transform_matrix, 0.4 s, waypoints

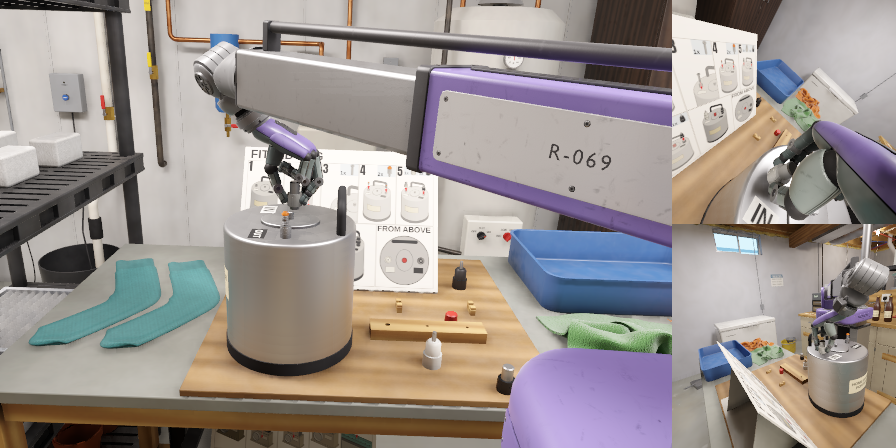R 620 456 250, 0 0 -100, 15 -99 0, 17, tips 15 31 122, 24 63 123, 6 62 123, -8 28 64, -17 31 57. Base. Camera -218 324 490, 94 7 -32, 8 -100 3
matrix: 0.989 0.150 0.003 0.620 0.150 -0.989 0.000 0.456 0.003 0.001 -1.000 0.250; gripper: 0.017; thumb: 0.015 0.031 0.122; index: 0.024 0.063 0.123; middle: 0.006 0.062 0.123; ring: -0.008 0.028 0.064; little: -0.017 0.031 0.057
base: 0.000 0.000 0.000

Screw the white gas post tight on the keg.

matrix: 0.940 0.340 0.003 0.620 0.340 -0.940 -0.001 0.456 0.002 0.002 -1.000 0.250; gripper: 0.020; thumb: 0.015 0.030 0.122; index: 0.024 0.064 0.123; middle: 0.006 0.064 0.123; ring: -0.008 0.029 0.065; little: -0.016 0.031 0.057
